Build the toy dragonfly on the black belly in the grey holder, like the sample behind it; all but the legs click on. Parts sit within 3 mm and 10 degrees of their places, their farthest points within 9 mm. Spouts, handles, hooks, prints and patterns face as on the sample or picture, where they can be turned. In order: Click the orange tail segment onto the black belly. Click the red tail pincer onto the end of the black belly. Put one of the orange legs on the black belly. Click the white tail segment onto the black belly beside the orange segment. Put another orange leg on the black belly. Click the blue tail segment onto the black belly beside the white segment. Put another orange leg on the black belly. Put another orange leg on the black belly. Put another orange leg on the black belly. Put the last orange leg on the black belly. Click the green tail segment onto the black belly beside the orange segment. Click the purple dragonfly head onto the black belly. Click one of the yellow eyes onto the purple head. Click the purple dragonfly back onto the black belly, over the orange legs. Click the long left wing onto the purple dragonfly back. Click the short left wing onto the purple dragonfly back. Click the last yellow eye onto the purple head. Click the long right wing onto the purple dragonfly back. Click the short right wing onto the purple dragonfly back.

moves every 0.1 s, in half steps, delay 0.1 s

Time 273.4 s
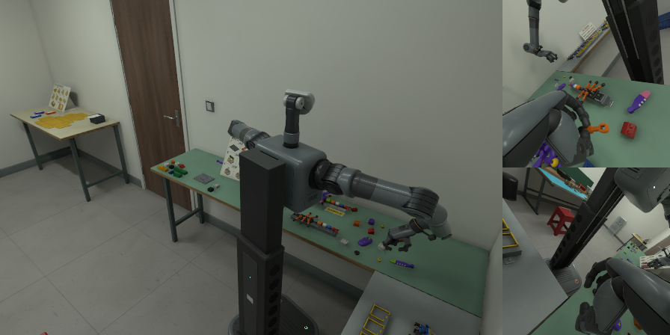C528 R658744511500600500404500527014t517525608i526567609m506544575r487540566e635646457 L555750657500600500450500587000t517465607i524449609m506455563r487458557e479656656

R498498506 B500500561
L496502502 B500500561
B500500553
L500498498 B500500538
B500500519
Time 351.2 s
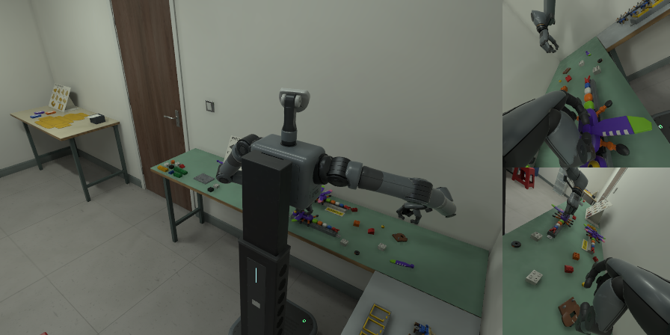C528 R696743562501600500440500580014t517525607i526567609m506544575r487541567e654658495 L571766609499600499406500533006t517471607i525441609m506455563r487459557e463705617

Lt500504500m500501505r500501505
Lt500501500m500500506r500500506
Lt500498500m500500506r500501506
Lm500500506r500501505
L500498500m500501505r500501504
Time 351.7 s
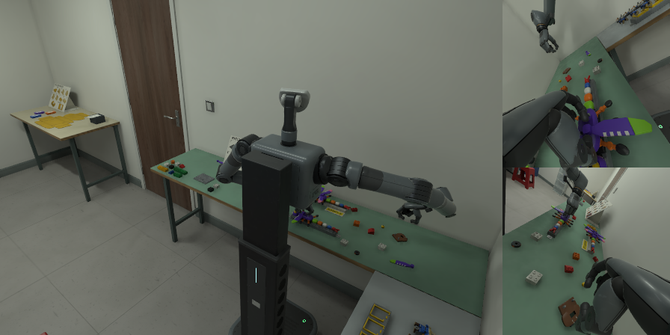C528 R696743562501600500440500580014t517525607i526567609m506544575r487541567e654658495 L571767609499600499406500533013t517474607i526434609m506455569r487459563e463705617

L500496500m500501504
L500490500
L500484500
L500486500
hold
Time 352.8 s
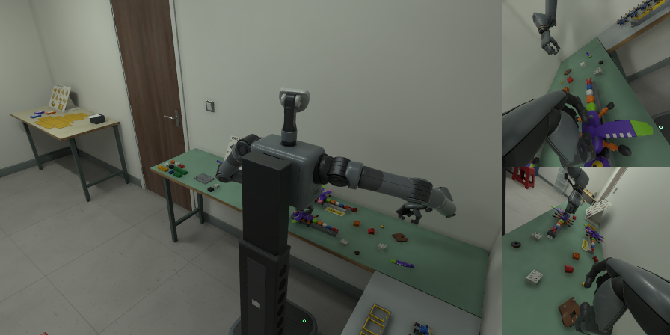C528 R696743562501600500440500580014t517525607i526567609m506544575r487541567e654658495 L571763609500600499406500533006t517470608i525438609m506456575r487460567e462704618

Li499505500
L498500502t500499500i499505500
L500500502t500497500i500505500
Lt500496500i500505500
L500506500t500496500i500505500
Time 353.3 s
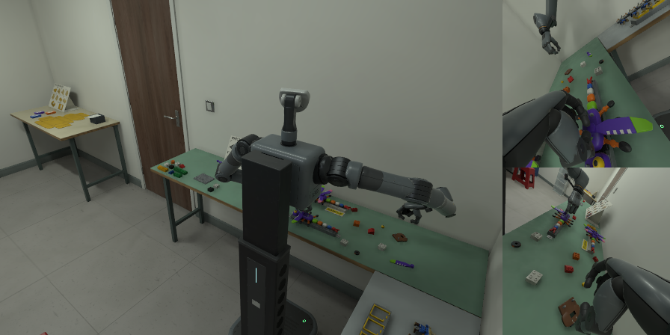C528 R696743562501600500440500580014t517525607i526567609m506544575r487541567e654658495 L570763610500600500406500533000t517467608i525445609m506456575r487460567e461704618

L500512500t500496500
L500514500t500496500
L500516500t500500499
Lt501497498i500503498m500500499r500500499
Lt501496498i500503499m500500497r500500498
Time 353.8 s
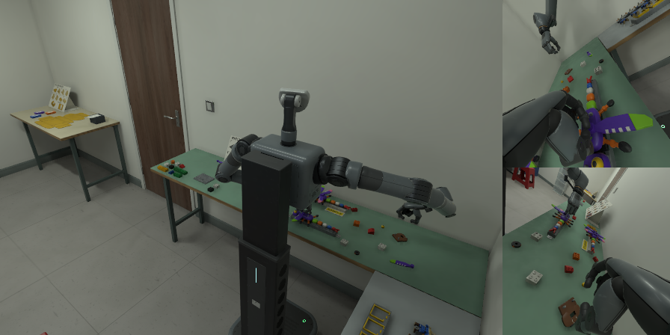C528 R696743562501600500440500580014t517525607i526567609m506544575r487541567e654658495 L571765610501600500406501533000t517465608i524450607m506456575r487460567e462704618

Li500503499r500500497
L496512500t502494498i500503500m500500497r500500497
Lt502493497i500503500m500500497r500500497
L496510500500504502500
L498512500500508502500t502492496i500503499m500500497r500500497
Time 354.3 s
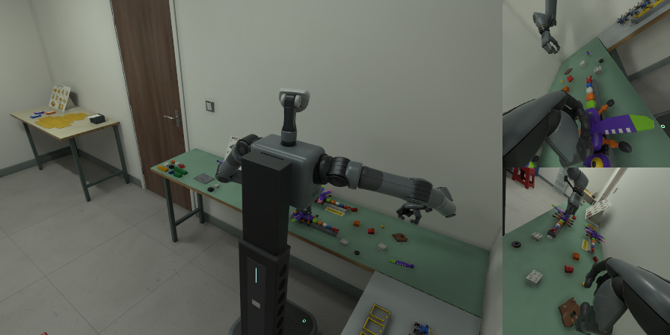C528 R696743562501600500440500580014t517525607i526567609m506544575r487541567e654658495 L571765610501600500406501534000t517465608i524453606m506456570r487460563e462704618

L498518500t502490496i500504499m500500497
L498526500
L498530500t502489496i499505499m500500497r500499498
L498534500
L496534500
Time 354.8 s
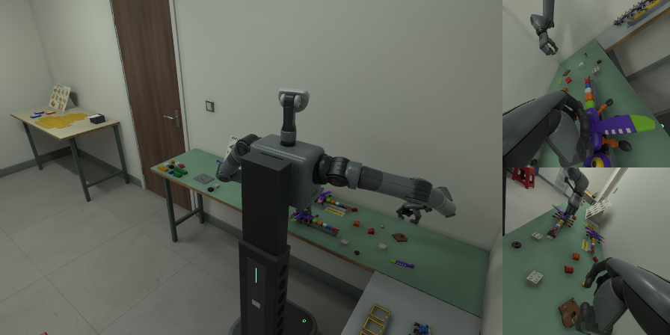C528 R695743562501600500440500580014t517525607i526567609m506544575r487541567e654658495 L571766610501600500407501536000t516466607i524454604m506456566r487459559e463704619

R504504502 Lm500499498r500499498
hold
hold
L494512502i500503500r500499499
L492486502t502493498i500497503m500500502r500500502
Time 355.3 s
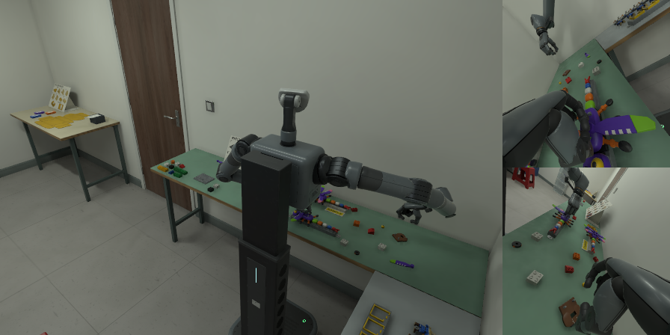C528 R696743562501600500440500580014t517525607i526567609m506544575r487541567e654659495 L571766610501600500407501536000t516466607i524454604m506455564r487458557e463704619

R502500502 L484456508502504500500t502503500i501487504m500501507r500501505
L472432518502510498500t501511500i502481502r500503507
R496496500 L443442541500522500500t501512501i502482502m500500506r500502507
L419468559500534502500m500500506r500500505
R500500502 L409492571500538500500m500500504e455398543
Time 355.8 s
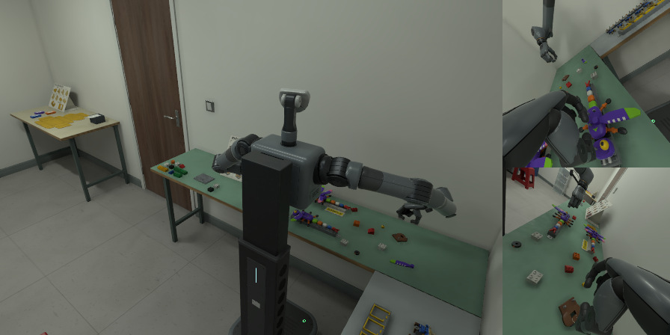C528 R696743562501600500440500580014t517525607i526567609m506544575r487541567e654658495 L562754616500600501412500547011t517473607i526435609m506456571r487461564e457694626

L411512573498538500500e466416526
L419540565498534500500r500500501
L435562553498528500500
L456576535500518502500
L476574518500510502500
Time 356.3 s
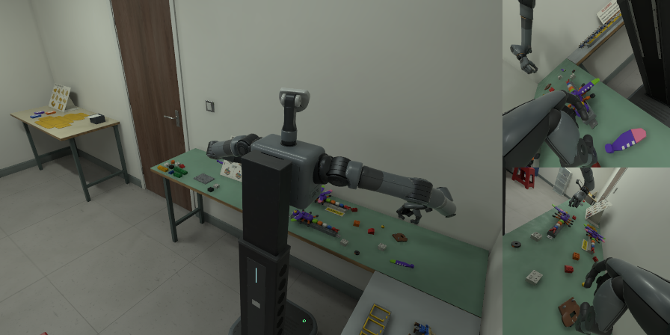C528 R696743562501600500440500580014t517525607i526567609m506544575r487541567e654658495 L541765634501600500430500571014t518475608i526432609m506456575r487460567e450678632

L490564508500506500500
L498550504
L500532500
L500516500
hold
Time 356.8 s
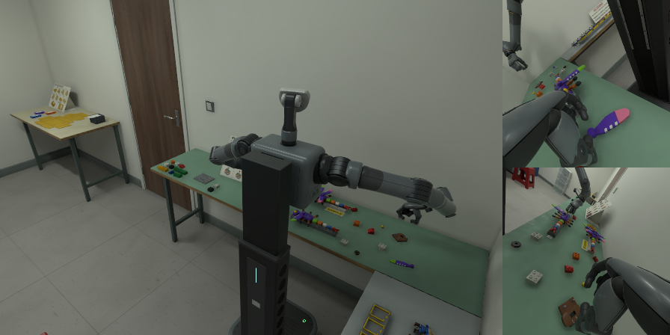C528 R696743562501600500440500580014t517525607i526567609m506544575r487541567e654658495 L539776635501600500431500573014t518475608i526432609m506456575r487460567e453684631

L500502500
hold
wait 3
L502510502
L504520504498498502500
L504518504
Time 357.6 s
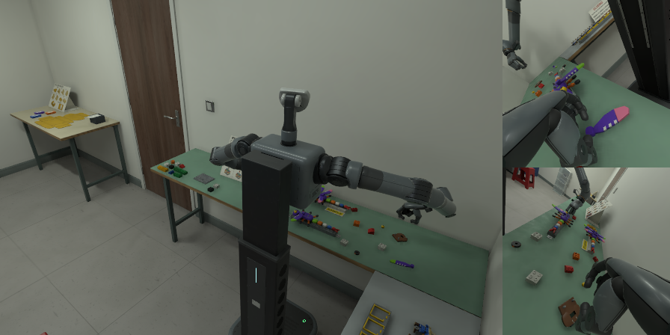C528 R696743562501600500440500580014t517525607i526567609m506544575r487541567e654658495 L539778635500600500431500573014t518475608i526432609m506456575r487460567e454685630

L502510502
L500508500
L500510500
L500510500
L500510500
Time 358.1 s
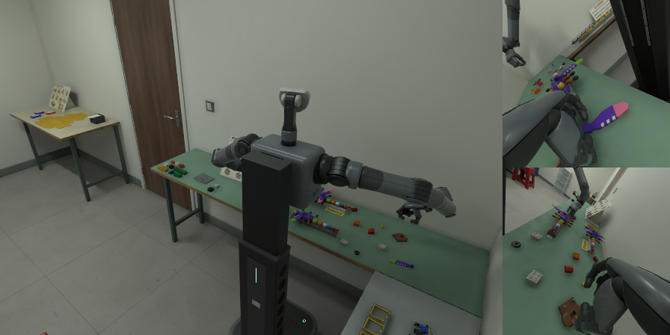C528 R696743562501600500440500580014t517525607i526567609m506544575r487541567e654658495 L540781636500600500431500572014t518475608i526432609m506456575r487460567e456688630

hold
hold
L500494498t499498500i500503500
L500486498t499495500i499505500
L500488500
Li499505500
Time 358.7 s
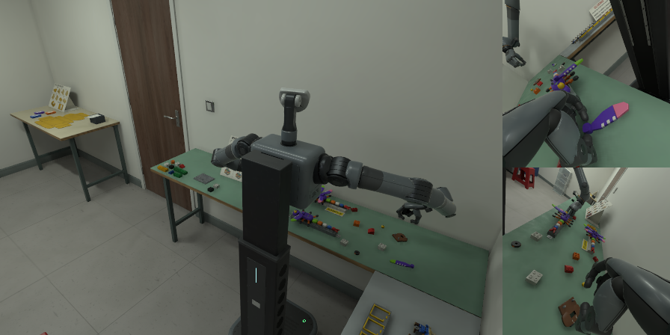C528 R696744562501600500440500580014t517525607i526567609m506544575r487541567e654658495 L540780635500600500431500572011t517473607i526435609m506456575r487460567e455687630

Li499505500
Li499505500
Lt500499500i499505500
Lt500498500i499505500
Lt500501500i500501500
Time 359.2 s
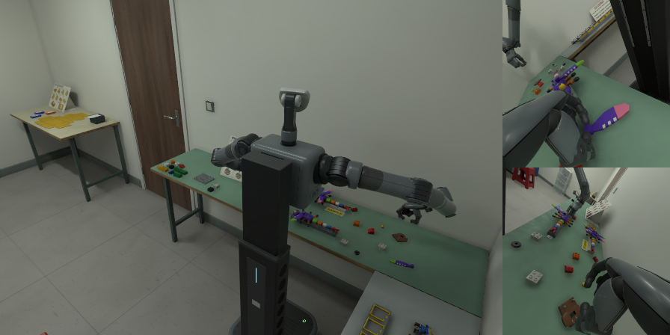C528 R696743562501600500440500580014t517525607i526567609m506544575r487541567e654658495 L540780635500600499431500572004t517469607i525442609m506456575r487460567e455687630

Lt501497499i500503498m500500499r500500499
Lt502493497i500506496m500500497r500500497
Lt502491496i500507495
L500496500m500500497r500500497
L500476500t501490496i499509495m500500497r500500497
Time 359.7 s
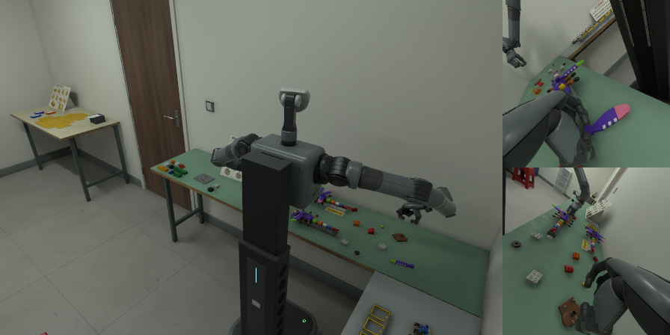C528 R696743562501600500440500580014t517525607i526567609m506544575r487541567e654658495 L540780635500600500431500572003t517469607i525443609m506456572r487460565e455687630

L500450498m500500497r500500497
L506426492500498500500m500500497r500500497
L516412486502494500500m500500497r500500497
L536412470500486500500
L559422451500478500500m500500497r500499497
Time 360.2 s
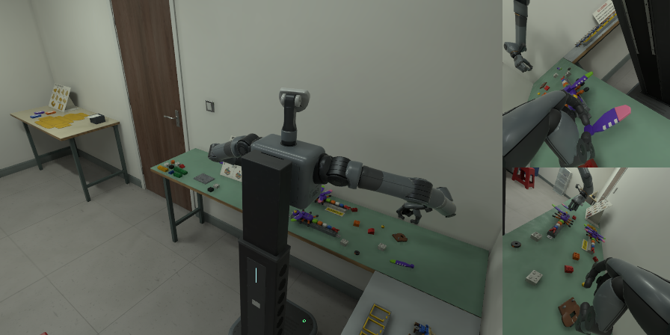C528 R696743562501600500440500580014t517525607i526567609m506544575r487541567e654658495 L542765634500600500429500571003t517469608i525443609m506456568r487460560e451679632

L579446437500472500500
L593470427500468500500
L595490423500466500500m500499498r500499499
L593500425500468500500
L581512435500472498500
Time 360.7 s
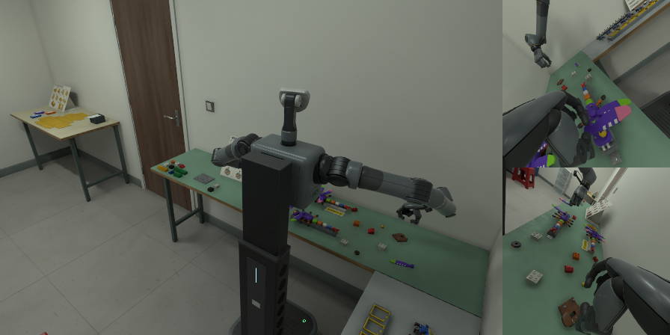C528 R696743562501600500440500580014t517525607i526567609m506544575r487541567e654658495 L565753615499600500413500548003t517469608i525443609m506456564r487458557e461695628

L567522447500476498500
L544532463500484500500
L522538480500492500500
L506530492
L502516498
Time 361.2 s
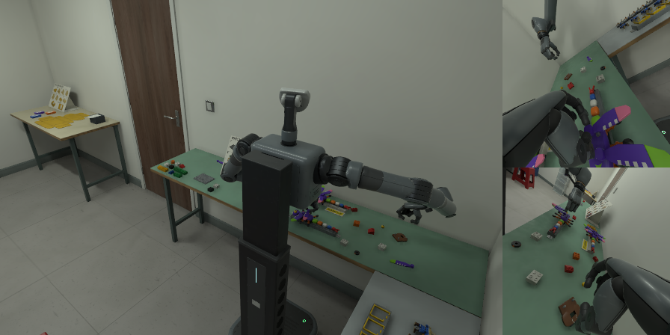C528 R696743562501600500440500580014t517525607i526567609m506544575r487541567e654658495 L578761604499600499406500535004t517469608i525443609m506455564r487458557e469706620

hold
hold
hold
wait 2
L498502500
hold
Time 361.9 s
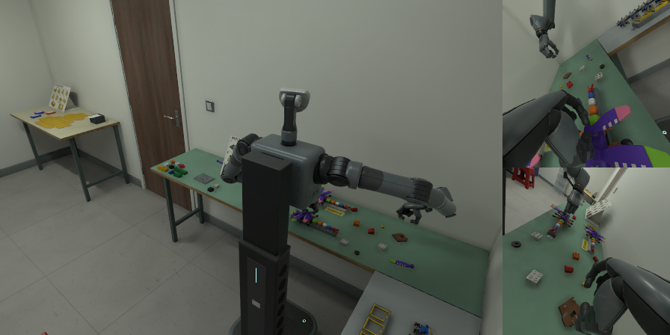C528 R696743562501600500440500580014t517525607i526567609m506544575r487541567e654658495 L578762604500600499406500535004t517469608i525443609m506455564r487458557e469706620

L498500500
hold
hold
L496504500500494500500
L494508500500490500500
L498510500500492498500
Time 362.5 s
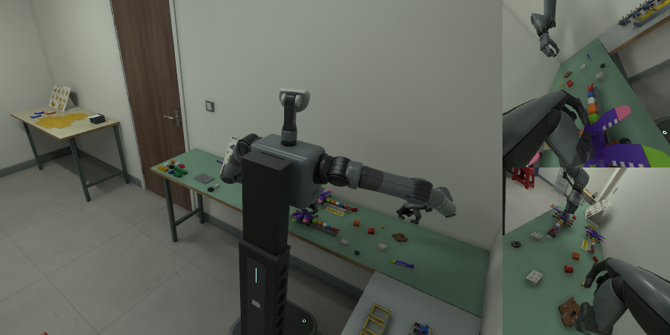C528 R696743562501600500440500580014t517525607i526567609m506544575r487541567e654658495 L577763604500600499405500532004t517469608i525443609m506455564r487458557e468707619

L502508500
L506508500
L506508502
L502506502
L498504500
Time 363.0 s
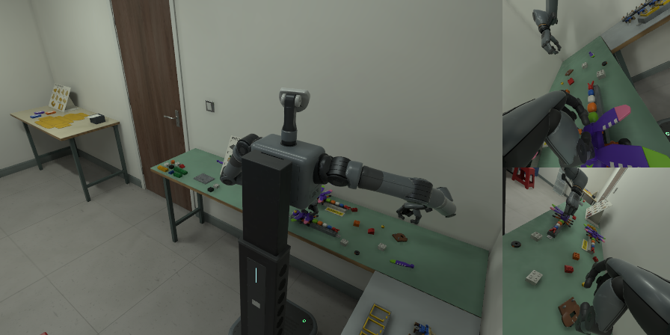C528 R696743562501600500440500580014t517525607i526567609m506544575r487541567e654658495 L578765605500600499405500530004t517469608i525443609m506455564r487458557e468708617

L498504498
hold
L500502500
hold
hold
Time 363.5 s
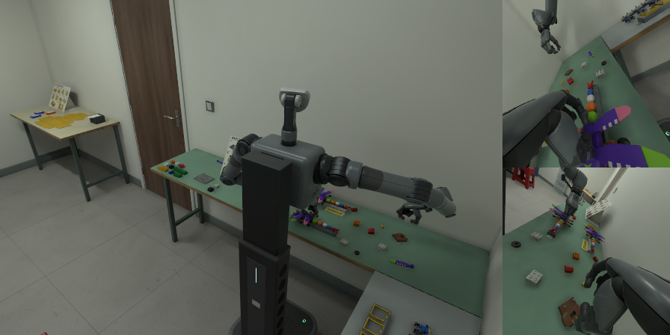C528 R696743562501600500440500580014t517525607i526567609m506544575r487541567e654658495 L578766604500600499405501530004t517469608i525443609m506455564r487458557e468708617

L500502500
L500504500
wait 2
Lt501495498i499505498
Lt501500500i500501500
Lt500501500i500499500
Lt500502500i500498500
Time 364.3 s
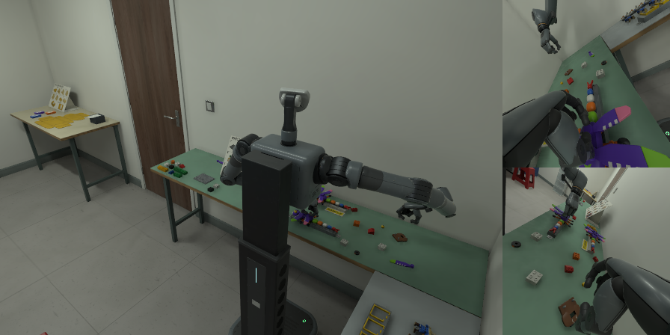C528 R696743562501600500440500580014t517525607i526567609m506544575r487541567e654658495 L578766604500600500405500530004t517469608i525443609m506455564r487458557e468708617

Lt500503500i500497500
Lt500504501i500497500
Lt501507501i501493500m500501504r500501504
Lt501507501m500500506r500502506
Lm500500506r500502506
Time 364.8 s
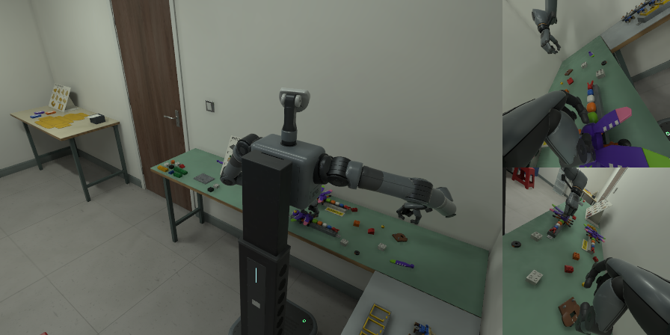C528 R696743562501600500440500580014t517525607i526567609m506544575r487541567e654658495 L578766604500600500405501530010t517473607i525437609m506456565r487459559e468708617

Lt500505501m500500506r500501506
Lm500500505
Lt500504501m500501504
L496498502
L496490502t501503501r500500501
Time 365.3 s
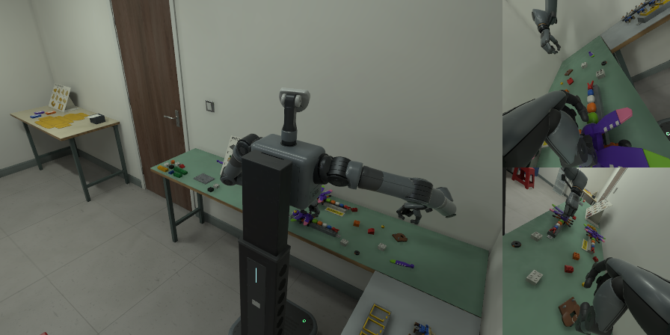C528 R696743562501600500440500580014t517525607i526567609m506544575r487541567e654658495 L578766604500600500405500530014t517476607i526434609m506456574r487460566e469708617

L496486502500500500500m500500501
Lt500497501
Lt500495500
Lt499495500
hold
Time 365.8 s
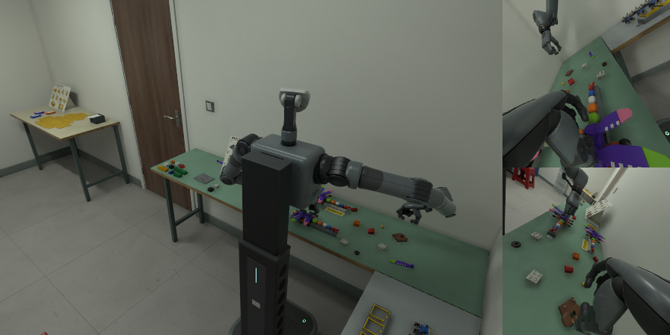C528 R696743562501600500440500580014t517525607i526567609m506544575r487541567e654658495 L577764605500600500405500530012t518474608i526434609m506456575r487460567e468707617

Lt500496500i500506500
Lt500497500
Lt500497500
L498500502t500498500i500506500
L498500504t500498500i500506500
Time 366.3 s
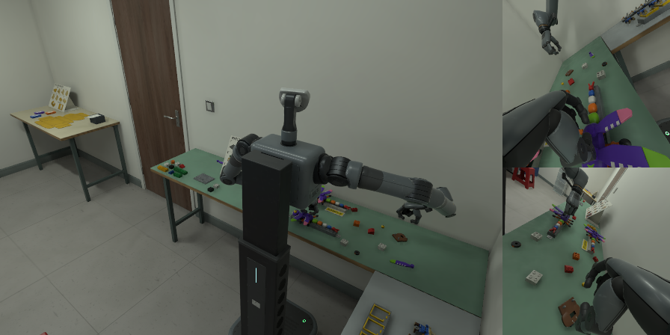C528 R696743562501600500440500580014t517525607i526567609m506544575r487541567e654658495 L577764605500600500405500530006t517471608i525440609m506456575r487460567e468707617

L498500504502500500500t500497500
L498500504t500497500i500506500
Lt500496500
Lt500496500
Lt500495499i500502499
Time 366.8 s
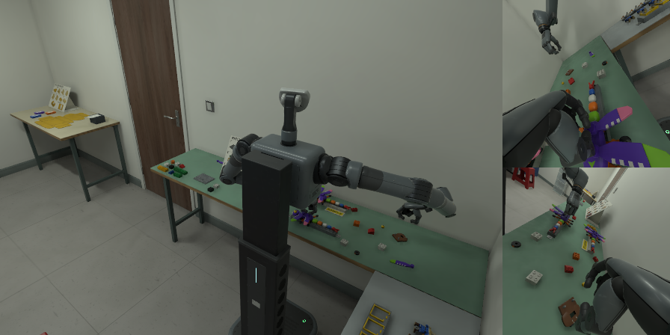C528 R696743562501600500440500580014t517525607i526567609m506544575r487541567e654658495 L577764605500600500405500530000t517466608i524448610m506456575r487460567e468707618

L498504500t500495499
L500508500t500495500
L500514500t500496500
L500516500t500496500e500508490
L500518500t501498499i500503498m500500499
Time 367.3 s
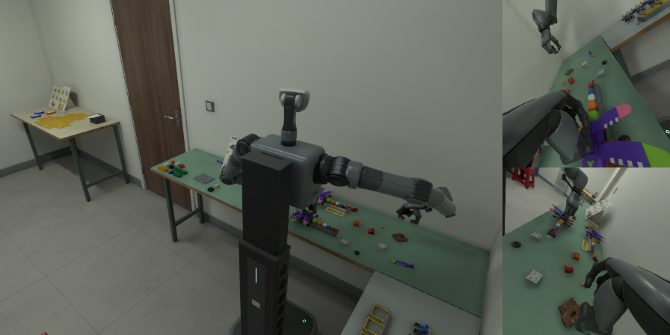C528 R696743562501600500440500580014t517525607i526567609m506544575r487541567e654658495 L577765605501600501405500530000t517461607i524449609m506456575r487460567e468707617

Lt501495498i500506497m500500497r500500497
Lt501492496i499509495
Li499508496m500500497r500500497
Lm500500497r500500497
L496518502t502493498m500500497r500500497
L496526502m500500497r500500497
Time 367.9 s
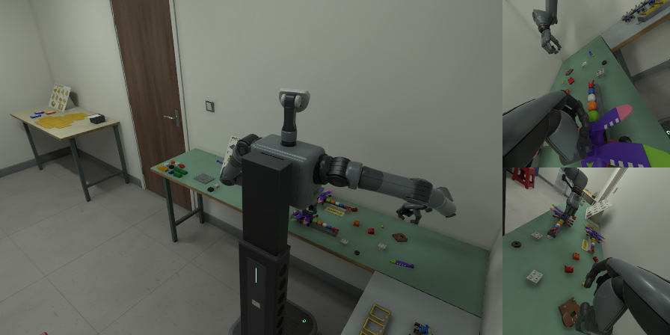C528 R696743562501600500440500580014t517525607i526567609m506544575r487541567e654658495 L577765605501600500405501530000t517460605i524451607m506456571r487460563e468708616

L496532502m500500497r500500497
L496538502m500500497
L498540504m500500497r500499497
Lm500500497
hold
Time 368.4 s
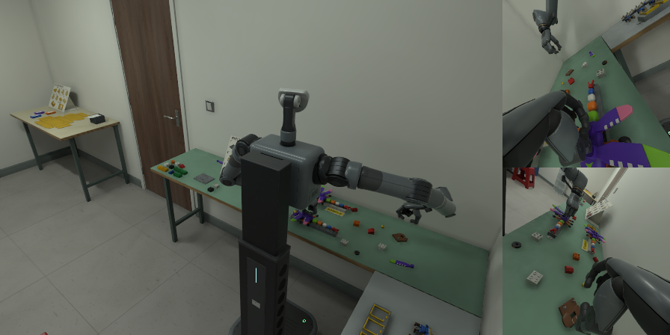C528 R695743562501600500440500580014t517525607i526567609m506544575r487541567e654658495 L578766605502600500405502530000t517461604i524452606m506456566r487460559e468708616

L496538504
Lm500499499r500499499
R500502514498508502500 L496524504t502494500i500503499m500499500r500499500
R494502534498520502500 L494496504t501501502i500494502m500500504r500500504
R487502556500534500500 L492458506t500510504i501485503m500502508r500501508
R475500574500546498500 L490414508t501514503i502482503m500500507r500501508
